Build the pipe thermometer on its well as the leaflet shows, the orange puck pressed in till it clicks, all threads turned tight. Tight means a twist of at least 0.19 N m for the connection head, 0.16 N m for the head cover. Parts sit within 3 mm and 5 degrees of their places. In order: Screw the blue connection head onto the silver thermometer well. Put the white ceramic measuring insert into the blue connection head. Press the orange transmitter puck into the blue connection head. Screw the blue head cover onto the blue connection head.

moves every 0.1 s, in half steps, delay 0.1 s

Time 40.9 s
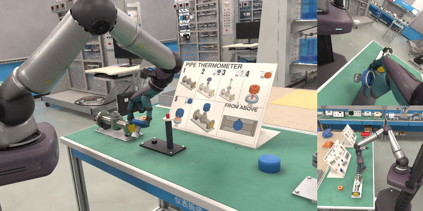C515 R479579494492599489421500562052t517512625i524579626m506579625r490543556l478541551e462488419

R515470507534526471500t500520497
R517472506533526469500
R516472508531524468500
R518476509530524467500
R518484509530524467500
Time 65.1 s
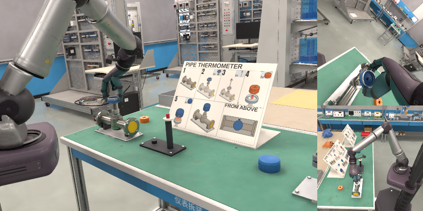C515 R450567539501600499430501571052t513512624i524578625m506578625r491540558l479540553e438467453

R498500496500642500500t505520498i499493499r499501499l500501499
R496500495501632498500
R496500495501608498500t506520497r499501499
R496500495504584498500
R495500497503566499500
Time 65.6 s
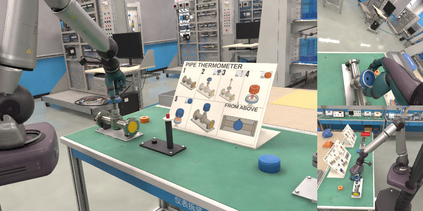C515 R450567539500600498511501599052t513513624i523579625m506580625r490542557l478541552e417459451

R495500497501558498500t506518498i499490499m500493499r500501499
R494500499500556500500
R494500499501554498500e441496525
R494500499501554498500
R494500499501554498500e448502524
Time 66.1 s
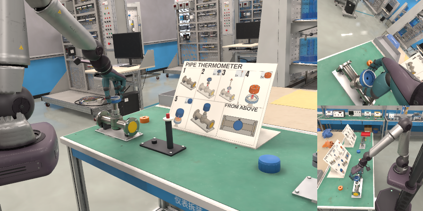C515 R450567538500600499549501587052t514513624i523580625m506580625r490542556l478541551e405458455

R494500499500554500500
R496500500500554500500
R496500500500560500500
R496500500501580498500
R496500500501602498500
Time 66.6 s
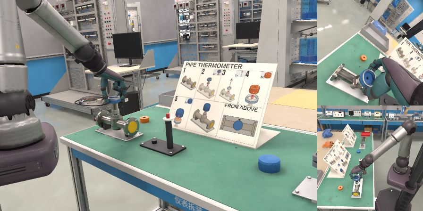C515 R450567538499600499578501562052t514514624i523581625m506580625r490542556l478541551e396459461

R497500501499624497500
R497500501499636497500
R496500502499644497500
R496500502499648497500
R497500501501650498500
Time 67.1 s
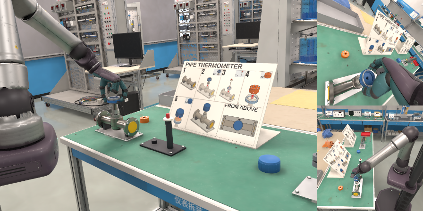C515 R450567538500600500598500481052t515513624i523580625m506580625r490542556l478541551e386466479

R497500501501648498500
R497500501500648500500
R497500501500648500500e529582607
R497500501500650500500
R500500500500646500500
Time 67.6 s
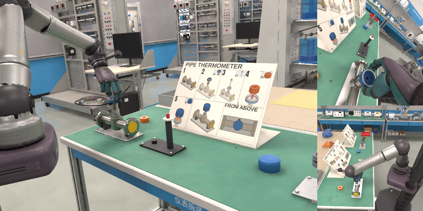C515 R449567538501600500536500407052t516513624i523580625m506580625r490542556l478541551e389481501

R500500500499612502500
R501500498499568502500t501518497m500492498
hold
hold
hold
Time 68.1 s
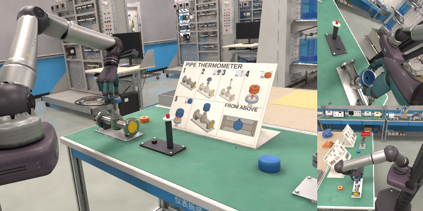C515 R450567539501600499477499403052t515513624i523580625m506579625r490542556l478541551e395487507

hold
Rt502511499i500494499m500496499
R499498497t500502500i500499500m500499500
R499494497t500498500i500502500m500502500
R499490497500498500500t500496500i500504500m500504500
R498480499500486500500t500492500i500508500m500508500r500499501l500499501
R498474499500466500500t500491500i500509500m500509500r500497503l500499504
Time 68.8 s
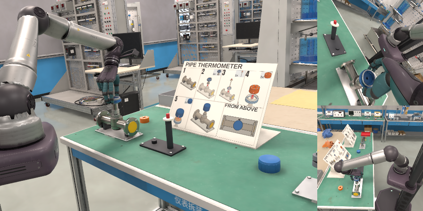C515 R450567539501600499477499403058t515510624i524583625m506583625r490542556l478541551e395486506

R497478498500430500500t500494500i500506500r500498506l500499503
R498486496500396500500i500502500l501499506e445460455
R498494496500374500500r500500503
R499496497500362500500r500500502
R499496497498358499500r500500502l500500502
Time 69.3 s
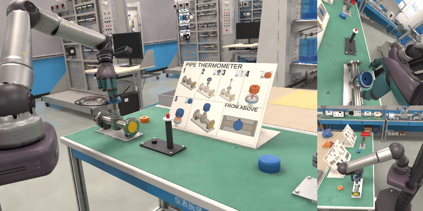C515 R450564539500600500533500406073t515503624i524590625m506590625r490540562l479540558e386478497

R498498499498356499500r500500502
R498498499498356499500r500500502
R498500499500356500500r500500502l500499501
R497500498500356500500
R495500497500358500500
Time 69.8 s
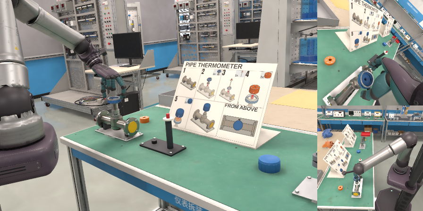C515 R450564539500600499597500475073t515503624i524590625m506591625r490540565l478539560e386464475

R495498497501368498500
R497498498501380498500
R497498498503394499500
R499498497502412501500
R499498497503428499500
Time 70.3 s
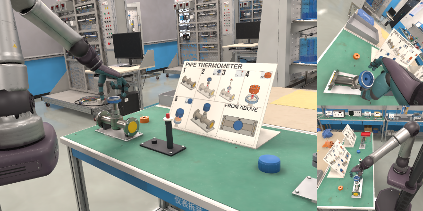C515 R449564539500600499583501556073t515503624i524590625m506591625r490540566l478539560e395458458

R502496497503438499500
R501496498503442499500
R502496497500444500500
R502498497500442500500
R501498498501442498500
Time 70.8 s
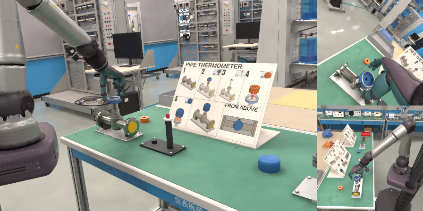C515 R449564538500600499552501586073t515503624i524590625m506591625r490540566l478539560e404457453

R501498498503442499500
R501496498502442501500
R501496498502432501500
R500496500502410501500
R500498500502388501500t500501500m500499500
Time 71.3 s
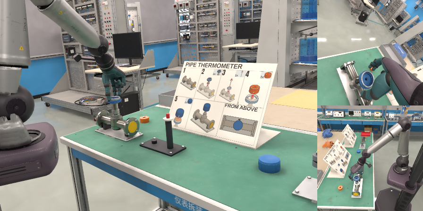C515 R449564538500600499512501599073t515503624i524590625m506591625r490540566l478539560e414458451

R500498500502372501500t501507500i500497500m500497500r500500499l501500499
R501502498502372501500t500502500i500501500m501500500r500500501l501500500e603540535
R500512496502394501500t500507500i500496500m500496500r500500499l501501499
R501522494500424500500t500506500i500493500m500493500r500500501l500501500
R500522496499456502500t500510500i500489500m500488500
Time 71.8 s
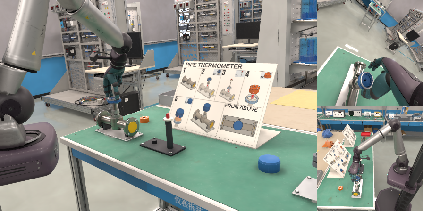C515 R449565539501600500438500579065t515508624i524588626m506588625r490540566l479539559e433465456

R499516495t500504500i500490500m500490500
Rt500499500i500495500m500495500
R497506498500514500500t500502500i500500499m500499500
R498504499500558500500t500510499i500498499m500498499r500501498l500500499
R499502497501602498500t501518499i499495500m500495499r500500497l500500497
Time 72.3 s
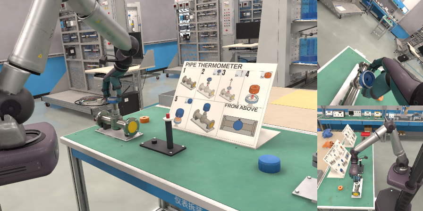C515 R449567539500600500431500572055t515510624i524579625m506579625r490540566l479540560e434466457

R498500496501632498500t502520498i499493500m500493499l501500497
R498498496501638498500t503520498i499492500m500492499r500500497
R498498496501618498500m500491498r500500497l501501498
R498500496503594499500l500500498
R498500496503574499500r500500497l500500498
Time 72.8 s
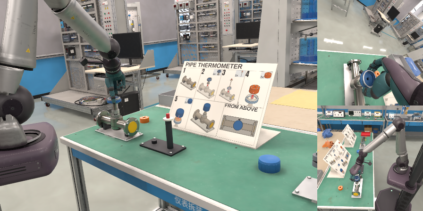C515 R450567539500600499504501600052t513512624i524579626m506579625r490540562l479540556e416459453

R498500496501564498500i499491499l500500498
R498500496500560500500
R497500498500558500500t504518498r500501497l500501498
R495500497500556500500
R495500497501554498500e439502526
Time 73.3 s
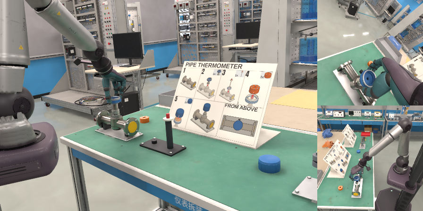C515 R450567539500600499546501589052t514513624i524579626m506579625r490540558l479541553e404458456

R495500497501554498500t505518498r500501499l500501498
R497500498501554498500e448506527
R497500498501558498500
R497500498501574498500m500489498r499501499
R497498498501588498500
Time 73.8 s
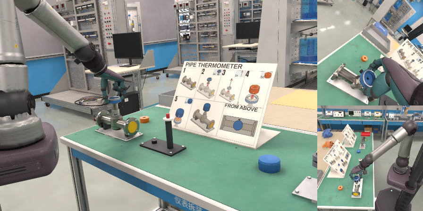C515 R450568538500600499575501566052t515513625i523580626m506580625r490542557l478542551e393459462

R497498498501606498500
R498498499499624497500
R498498499499640497500
R496498500499648497500
R496500500501652498500
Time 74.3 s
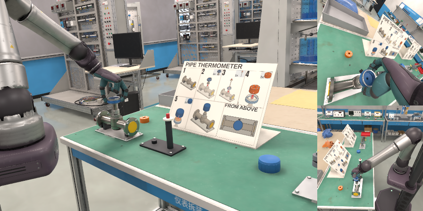C515 R450567538500600500600500493052t516513625i524580626m506579625r490542556l478542551e379468480

R496500500501652498500
R496500500501652498500
R497500501500652500500t501517498r500501500
R497500501500652500500
R497500501499652502500
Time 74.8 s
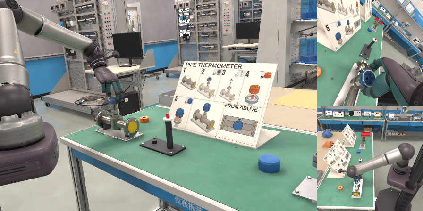C515 R450568538501600501544500410052t517513625i524580626m506579625r490543556l478542551e381484502

R497500501499632502500
R498498499499588502500
R498498499
Rt500517498
hold
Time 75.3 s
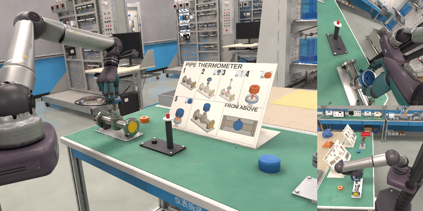C515 R450568538501600500478500403052t517513625i524580626m506579625r490543556l478542551e390491509

hold
R498498499500502500500t500514498i499492499m500492498
Rt500505500i500497500m500497500
R498494499t500499500i500501500m500501500
R498490499500498500500t500497500i500503500m500503500
R498480499500484500500t500495500i500505500m500505500e487496494
R499474497500464500500t499490500i500510500m500510500r500500503l500499501e475486487
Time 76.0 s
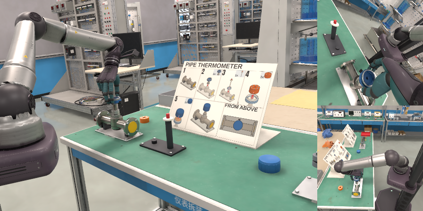C515 R450567539500600499477500403056t517511625i524583626m506582626r490543556l478542551e390491509

R498478496500428500500t499492500r500499504l501498505
R498486496500394500500t499495500i500505500m500505500r500496505l500498504
R498494496500368500500r500498505l501498506
R499496497498356499500t499500500i500499500r500500504
R499498497498352499500r500501504l501500504
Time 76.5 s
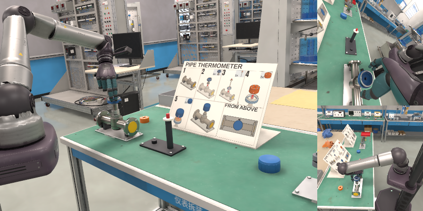C515 R450564539500600500535500406074t515502625i524591626m506591626r490540562l478539556e380481499

R499498497498350499500r500500502l500500502
R498498499498350499500r500500502
R497500498498350499500r500499501l500500501
R496500500500350500500
R497500498500352500500
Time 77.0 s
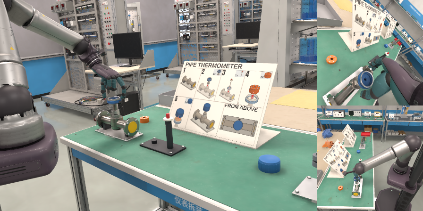C515 R450564538500600499598500481073t515503625i524590626m506591626r490540566l478539559e380466476

R497500498502368501500
R497500498503386499500
R497500498503402499500
R497498498503416499500
R499496497503428499500
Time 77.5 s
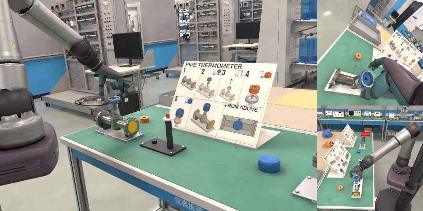C515 R449564539500600499580501560073t515503625i524590626m506591626r490540566l478539560e394458459

R502494497503438499500
R502496497501444498500
R502496497501446498500
R501498498501444498500
R501496498500440500500
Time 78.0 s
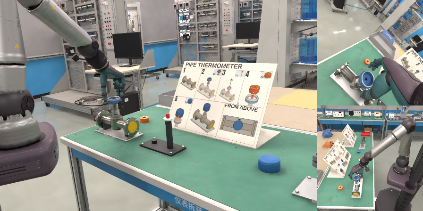C515 R449564538500600499548501588073t515503625i524590626m506591626r490540566l478539560e404457453

R501498498502434501500
R500496500502430501500
R500496500502422501500
R500496500502402501500e568518515
R500496500502380501500
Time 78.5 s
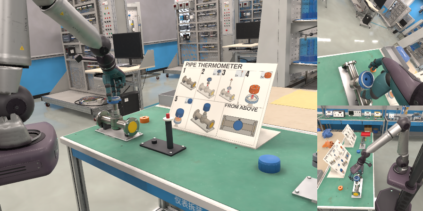C515 R449564539501600498504502600073t515503625i524590626m506591626r490540566l478539560e415459453

R501498498502364501500
R500498496502354501500
R501500494501352503500
R501500494499350502500
R501500494497352501500
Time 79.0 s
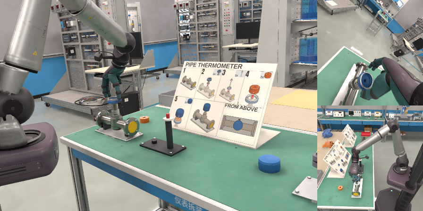C515 R449564539501600500422501562073t515503625i524590626m506591626r490540566l478539560e435468462

R501500494497350501500e566568584
R500500496497352501500
R502502497496350500500t500503500i500497500m500496500
R502502497497352498500
R502504497497356498500i500497500
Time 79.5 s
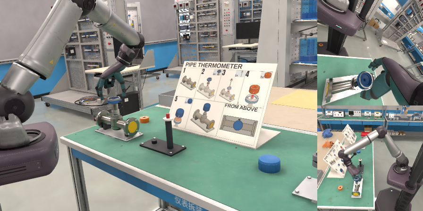C515 R449564539500600501406500466070t515504625i524589626m506589626r490540566l478539560e445480477

R501512498497382498500t500503500i500498500
R499522497497414498500i499499500m500498499l500500499
R499522497497448498500i500497500m500495500l501500500
R499516497t500510500i500490500m500495500
R499508497m500495500
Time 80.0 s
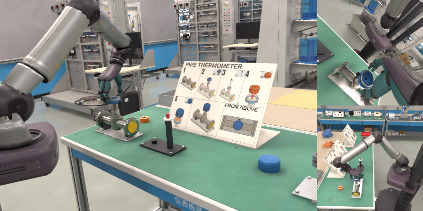C515 R450567539500600500448500415063t515507625i524586626m506584625r490540566l479539559e444484484

R498504499501506498500t500509500i500496500m500495500
R499502497501546498500t500498500m500498500e501496491
R499500497501590498500t500504499i499495499m500497499r500500499l500500499
R499500497500624500500t501511499i499491499m500495499r500500497l500500497
R499498497500638500500t502518498i499490499m500493499
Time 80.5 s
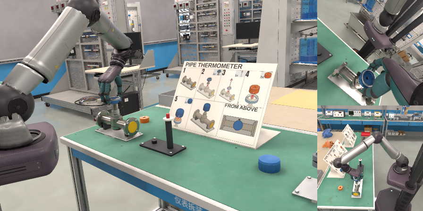C515 R449568539501600500428500430054t514511625i524580626m506579625r490540566l479539559e445483481

R499496497502644501500m500494499r500500497
R499496497502646501500t503519498i499490499m500492499r500500497l501501497
R499496497502648501500t504519497
R499496497500648500500t504520497r500500497e442432422
R498496496500648500500t504519497r500501497l500500498
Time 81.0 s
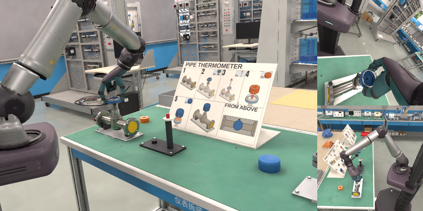C515 R450568539501600500402501520051t514512624i524578626m506578625r490540561l479540555e441473466

R498498496503646499500
R499498495503646499500r500501497l500500498
R499498495503644499500
R497498493501636498500
R497498493501624498500t506520498r500501499l500501499
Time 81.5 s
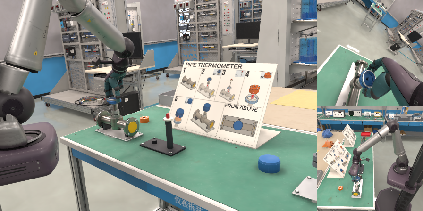C515 R450568539500600499464501593051t513511624i524578626m506577625r490541557l479540552e423461455

R494498494501608498500
R494496494501588498500
R493496496501570498500m500492498r499501499l500501499
R495498497501560498500
R494498499500554500500i498489498r499502499
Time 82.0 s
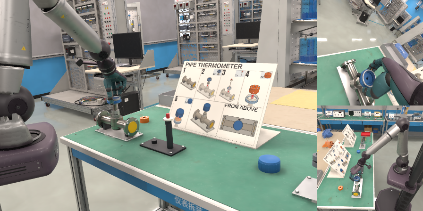C515 R450568538500600499529501596051t514513624i524579626m506579626r490542556l478541551e409458455

R494498499500552500500
R494498499500552500500e439500524
R494498499501552498500
R494498499501552498500e438506528
R494496499501552498500
